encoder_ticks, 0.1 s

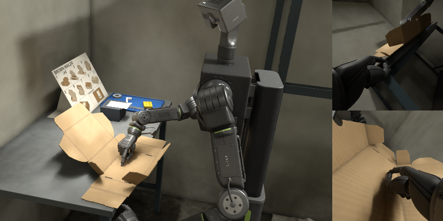R joints 13 33 -39 103 61 -53 -36, 413 -63 859, 1 17 -98, 38 91 16, 0, tips 28 65 79, 25 92 102, 4 34 54, -8 31 50, -19 32 45. L joints -26 27 7 81 133 -59 -122, 338 267 813, 52 -51 -69, -47 50 -73, 0, tips 27 -66 79, 25 -93 102, 4 -33 54, -8 -31 50, -18 -32 46. Torso joints 829. Base. Camera 82 1271 1699, 12 -91 -39, -98 -16 7
2191,2418,1606,3220,2745,1442,1635,0,28,65,79,25,92,102,4,34,54,-8,31,50,-19,32,45,1756,2351,2127,2971,3566,1380,656,0,27,-66,79,25,-93,102,4,-33,54,-8,-31,50,-18,-32,46,829,0,0,2048

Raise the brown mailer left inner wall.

2195,2415,1597,3214,2733,1432,1638,0,28,66,79,25,79,105,4,34,54,-9,32,50,-18,32,45,1738,2393,2127,3057,3549,1427,737,0,27,-66,79,25,-93,102,4,-33,54,-8,-31,50,-18,-32,46,829,0,0,2048
